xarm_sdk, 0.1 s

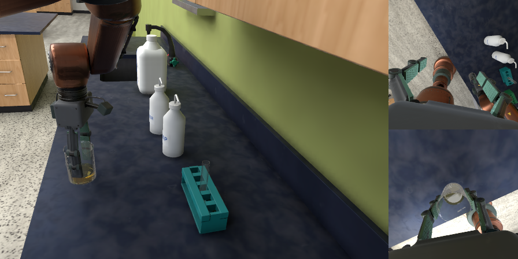R 377 -292 59, 0 0 -100, -86 -50 0, 68. L 588 -36 417, 0 0 -100, 0 -100 0, 138. Camera -41 -828 508, 79 40 -47, 49 -87 7
right.set_servo_cartesian([377.2, -292.2, 58.6, 179.8, 0.0, -59.8])
right.set_gripper_position(419)
left.set_servo_cartesian([587.8, -35.6, 416.9, -180.0, 0.1, 0.0])
left.set_gripper_position(850)

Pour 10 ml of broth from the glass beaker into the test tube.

right.set_servo_cartesian([379.8, -301.8, 76.0, 180.1, -2.0, -60.0])
right.set_gripper_position(362)
left.set_servo_cartesian([587.5, -35.6, 417.1, -180.0, 0.0, 0.0])
